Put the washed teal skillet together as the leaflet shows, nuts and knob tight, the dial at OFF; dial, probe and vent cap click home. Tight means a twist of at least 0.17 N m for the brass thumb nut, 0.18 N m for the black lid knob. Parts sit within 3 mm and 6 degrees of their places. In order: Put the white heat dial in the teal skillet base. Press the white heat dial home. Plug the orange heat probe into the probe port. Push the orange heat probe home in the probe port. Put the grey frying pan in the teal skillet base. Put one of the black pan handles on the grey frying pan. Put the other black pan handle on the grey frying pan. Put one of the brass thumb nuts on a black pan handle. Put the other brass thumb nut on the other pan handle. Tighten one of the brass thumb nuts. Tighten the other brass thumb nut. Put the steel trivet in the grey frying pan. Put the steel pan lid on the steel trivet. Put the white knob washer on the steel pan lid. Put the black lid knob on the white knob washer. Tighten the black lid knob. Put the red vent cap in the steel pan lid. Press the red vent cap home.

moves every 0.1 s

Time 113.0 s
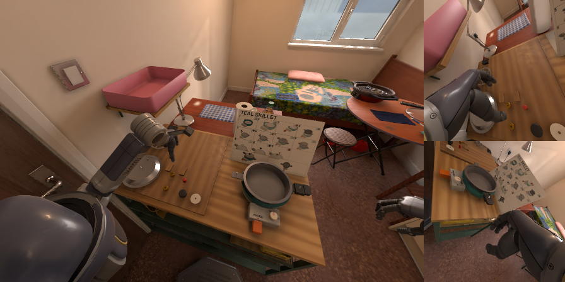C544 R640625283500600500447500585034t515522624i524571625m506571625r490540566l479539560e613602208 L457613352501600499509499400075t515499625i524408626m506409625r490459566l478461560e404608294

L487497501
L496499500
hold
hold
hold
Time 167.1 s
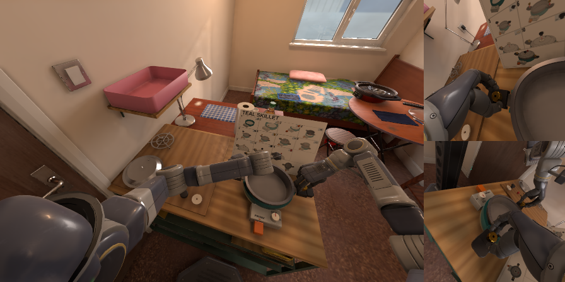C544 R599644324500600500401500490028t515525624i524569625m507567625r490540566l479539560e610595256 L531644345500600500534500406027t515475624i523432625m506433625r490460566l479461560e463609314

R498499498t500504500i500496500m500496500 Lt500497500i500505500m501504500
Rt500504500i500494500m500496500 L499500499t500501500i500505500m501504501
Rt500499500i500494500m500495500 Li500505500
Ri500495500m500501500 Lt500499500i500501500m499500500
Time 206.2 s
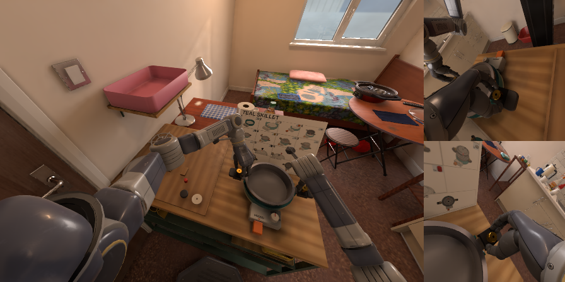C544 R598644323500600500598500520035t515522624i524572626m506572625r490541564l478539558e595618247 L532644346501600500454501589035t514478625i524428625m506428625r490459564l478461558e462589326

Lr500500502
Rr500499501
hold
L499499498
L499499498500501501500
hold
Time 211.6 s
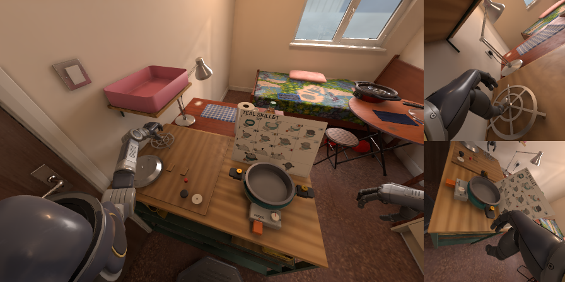C544 R629621291500600500436499577039t515520624i524574626m506574625r490540566l479538560e615598210 L417647419506590543487543411046t515484625i524423626m506423625r490459566l478461559e422618298

hold
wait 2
R501500499 L500500500
hold
hold
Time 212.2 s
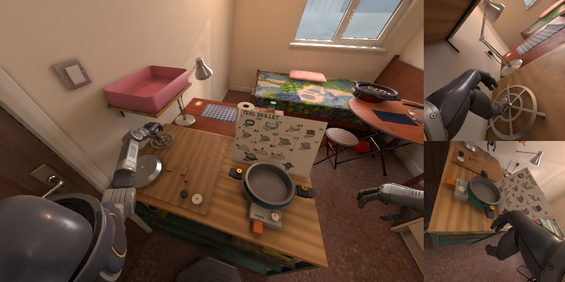C544 R629621291500600500436499577039t515520624i524574626m506574625r490540566l479538560e616598211 L417647419506590543487543411046t515484625i524423626m506423625r490459566l478461559e422618298

R499499499
hold
Le494498499
Le488495497
Le484492497
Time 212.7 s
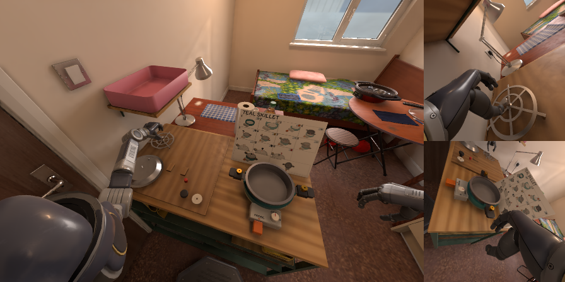C544 R629621291500600500436499577039t515520624i524574626m506574625r490540566l479538560e615598211 L417647419506590543487543411046t515484625i524423626m506423625r490459566l478461559e420617298

Le484491497
Le484491498
L500499499e484490498
Le485489499
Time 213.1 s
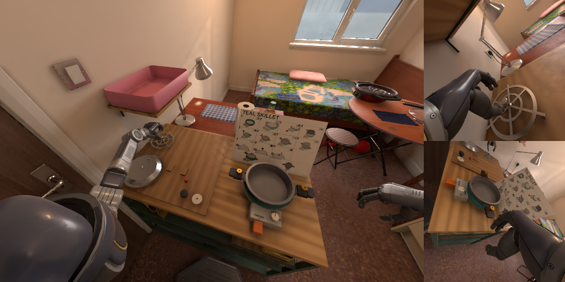C544 R629621291500600500436499577039t515520624i524574626m506574625r490540566l479538560e616598211 L417647419506590543487544411046t515484625i524423626m506423625r490459566l478461559e412613297

Le485487500
Le486486500
Le489488501
hold
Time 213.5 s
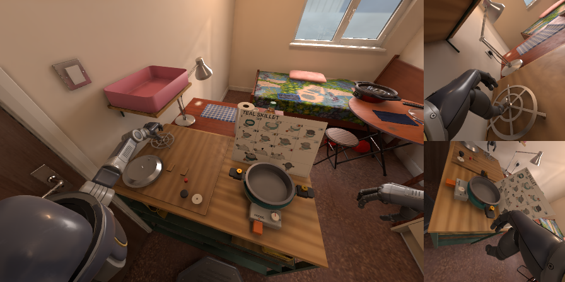C544 R629621291500600500436499577039t515520624i524574626m506574625r490540566l479538560e616598211 L417647419506590543487543411046t515484625i524423626m506423625r490459566l478461559e406608296

hold
hold
L502505502491500501500t500493500i500505500m500505500
L503511505483499502500
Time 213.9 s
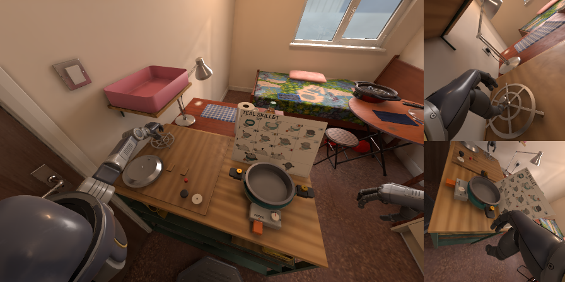C544 R629621291500600501436499577039t515520624i524574626m506574625r490540566l479538560e616598211 L417649419506592538487539409044t515483625i524424626m506424625r490459566l478461559e406606299

L503513506483499502500i500505500m500505500
L502514503488500501500t500495500i500506500m500505500
L500511501494500501500t500495500i500506500m500505500
L499508499t500495500i500506500m500505500
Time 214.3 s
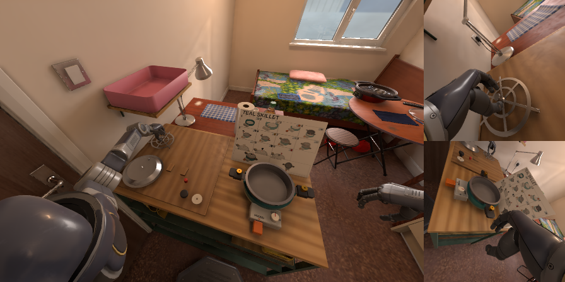C544 R629621291500600500436500577039t515520624i524574626m506574625r490540566l479538560e615598210 L418655420503598520487520403027t515474625i524433626m506432625r490459566l478461559e410600308

L500504499t500495500i500506500m500505500
L500502499t500495500i500506500m500505500
L500501499t500495500i500506500m500505500
Lt500494500i500506500m500505500
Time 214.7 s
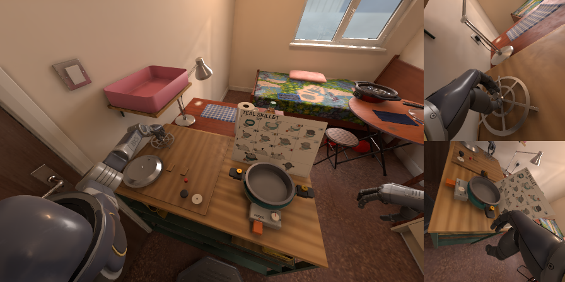C544 R629621291500600500436499577039t515520624i524574626m506574625r490540566l479538560e615598210 L418656421503598520487521403016t515469625i524439626m506438625r490459566l478461559e411600308

Lt500500499i500506500m500505500
Li500501500m500505500
Lt500491497i499504498m500503498r500500499
Lt501483495i498506497m500504497r500500497l501500498
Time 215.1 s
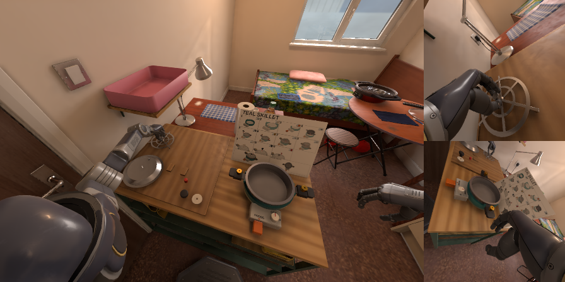C544 R629621291500600500436499577039t515520624i524574626m506574625r490540566l479538560e615598210 L418656421503598521487521403014t515470624i524442626m506441626r490459566l478461559e411600308

Lt502478494i498508497m500506497
Li498509497m500507497r500500497l501499497
Lt502482495r500500497
L500497498m499509496l501500498
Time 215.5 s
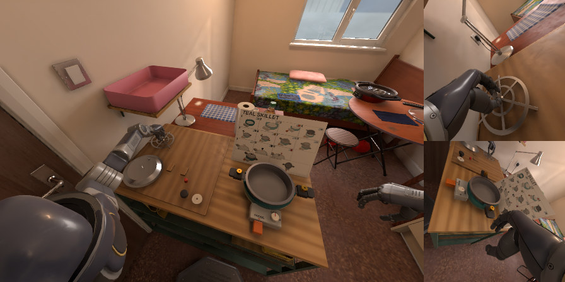C544 R629621291500600500436499577039t515520624i524574626m506574625r490540566l479538560e615598210 L418656421503598521487521403012t515466624i524441626m506439626r490459562l479460556e411600308

L502489497i498510496r500500497l500500498
L507481493e488495494
L520479483r500499497l500500498
L533483472
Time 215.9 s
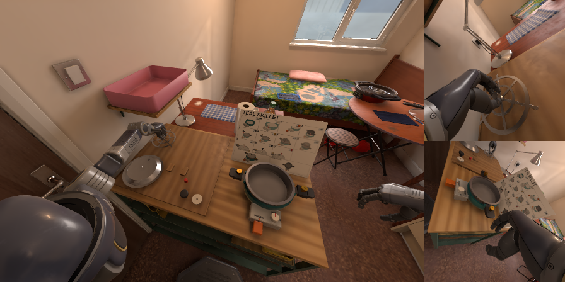C544 R629621291500600500436500577039t515520624i524574626m506574625r490540566l479538560e616598210 L424650415503598521487521403011t515467625i524442625m506440625r490459559l479460554e406600304

L541487466t502482494i498509497m500507497r500499497l500499498
L543489465
L543489466e499515483
L543489466r500499499l500499499e502514487
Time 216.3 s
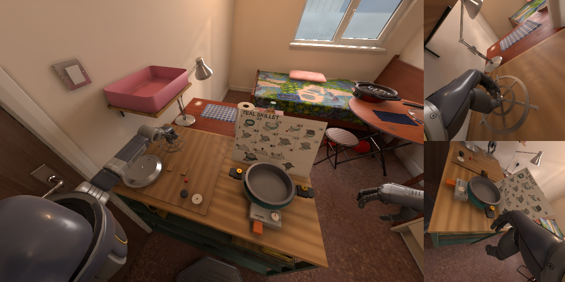C544 R629621291500600500436499577039t515520624i524574626m506574625r490540566l479538560e615598211 L442645401503598521487521403011t515467625i524441625m506440625r490458557l478459552e403607294

L543489466e505514489
L543490465e508514492
L542490465e510513494
L542490465e512512497
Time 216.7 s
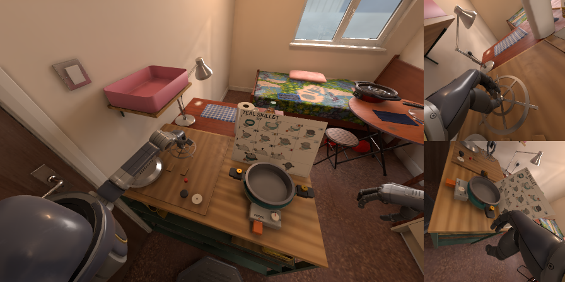C544 R629621291500600500436499577039t515520624i524574626m506574625r490540566l479538560e615598211 L461640386503598521487521403011t515467625i524441625m506440625r490458556l478458551e406613290

L542489466e513510501
L542489466500499500500e514509504
L542490466e516507507
L542490466e518506510
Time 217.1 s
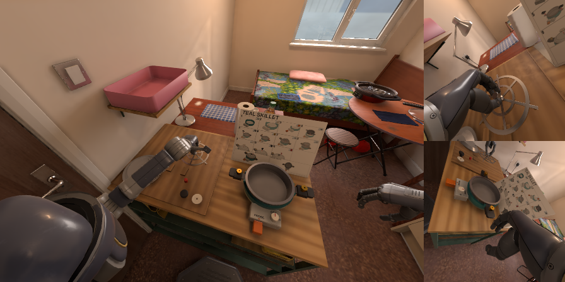C544 R629621291500600500436499577039t515520624i524574626m506574625r490540566l479538560e615598211 L476636373503598522488522403011t515467625i524441625m506440625r490458556l478458551e412617290

L542490466e520505513
L542490466e522503516
L541489466e525501519
L541489466e529500521
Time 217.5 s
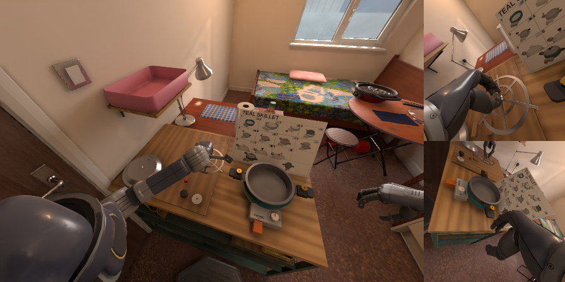C544 R629621291500600500436499577039t515520624i524574626m506574625r490540566l479538560e615598211 L497632356503598521488522403011t515467625i524441625m506440625r490458556l478458551e422619297

L542490466e533499522
L542490466e537496522
L541489466e541494521
L541489466e545493520
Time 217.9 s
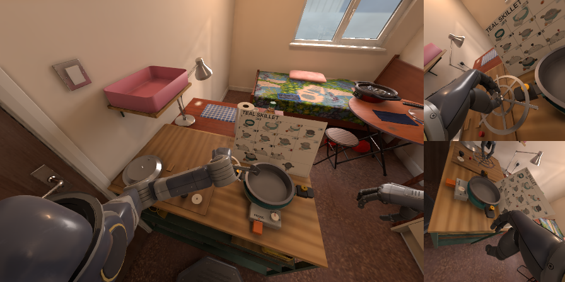C544 R629622291500600500436499577039t515520624i524574626m506574625r490540566l479538560e615598211 L515627341503598521488521403011t515467625i524441625m506440625r490458556l478458551e437618306

L541490465499500500500e549492517
L541489466e551490512
L542489466e552489507
L541489466e552493498
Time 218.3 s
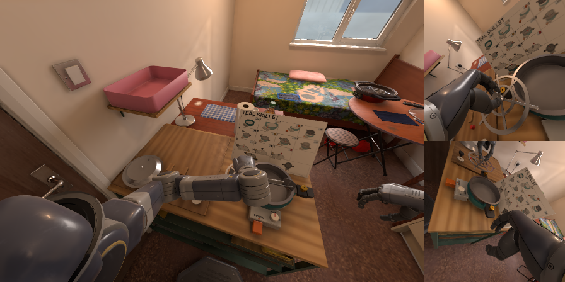C544 R629622291500600500436499577039t515520624i524574626m506574625r490540566l479538560e615598211 L533623326502598521488521403011t515467625i524441625m506440625r490458556l478458551e459614311

L534490472500500499500e548514472
L525493479e539526456
L519496481e531521458
L521495483e529508470
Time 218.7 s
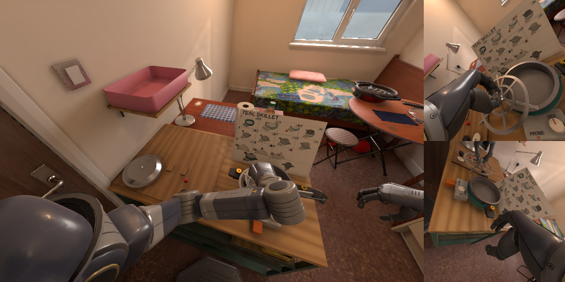C544 R629622291500600500436499577039t515520624i524574626m506574625r490540566l479538560e615598211 L544620318503598520489520403011t515467625i524441625m506440625r490458556l478458551e477620296

L532493489e532493486
L541492499
L536494520
L524500538
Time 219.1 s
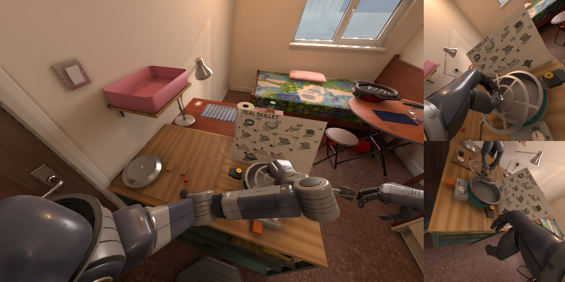C544 R629621292500600501436499577039t515520624i524574626m506574625r490540566l479538560e615598211 L560618321502598521489521403011t515467625i524441625m506440625r490458556l478458551e489615294

L514509541
L508517534
L504524522
L501527510
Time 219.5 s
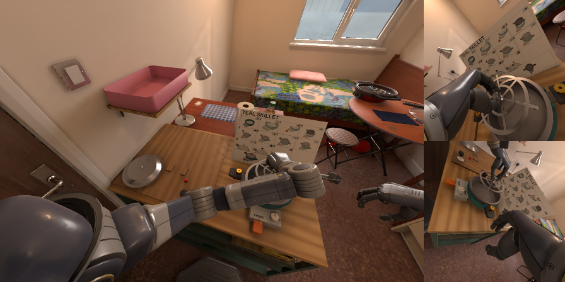C544 R629621291500600500436499577039t515520624i524574626m506574625r490540566l479538560e615598211 L565626333503598520489520403011t515467625i524441625m506440625r490458556l478458551e489614296

L499524503
L498518501
L498509500
hold
